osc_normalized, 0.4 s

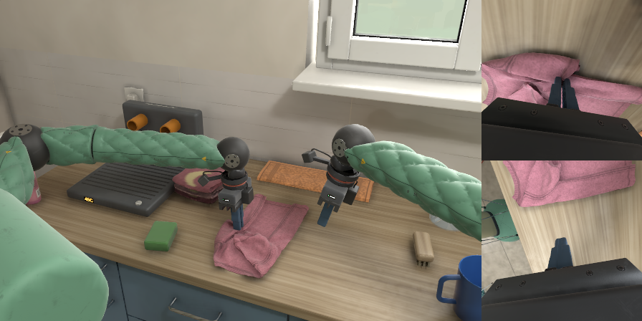R 732 -188 132, 0 24 -97, 100 0 0, 0. L 774 52 24, -3 -7 -100, 100 0 -3, 5. Camera -114 -372 744, 80 37 -47, 41 -91 -2

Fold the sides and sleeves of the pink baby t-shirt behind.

[0.000, 0.000, 0.000, 0.000, 0.000, 0.000, 1.00, -0.024, 0.002, 0.003, 0.000, 0.000, 0.000, 1.00]
